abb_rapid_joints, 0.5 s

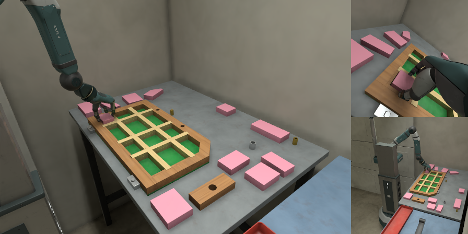R joints 78 43 131 -31 15, 179 -436 46, 16 2 -99, 0 -100 -2, 30, tips 14 15 125, 15 74 125, 6 44 67. Torso joints 745. Base. Camera -747 -164 524, 72 -50 -48, -59 -81 -5
MoveAbsJ [77.7,43.2,130.6,-30.5,15.3], vmax, fine, tool0;
g_MoveTo 29.6;
Set_thumb [14.1,14.5,124.7];
Set_index [14.8,74.1,125.1];
Set_middle [6.3,44.1,66.7];
Set_torso [745.5];
Set_base [0.0,0.0,0.0];

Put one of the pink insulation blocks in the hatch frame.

MoveAbsJ [77.7,43.2,130.6,-30.3,15.3], vmax, fine, tool0;
g_MoveTo 33.7;
Set_thumb [14.1,10.5,124.5];
Set_index [15.0,77.7,125.4];
Set_middle [6.3,44.1,67.1];
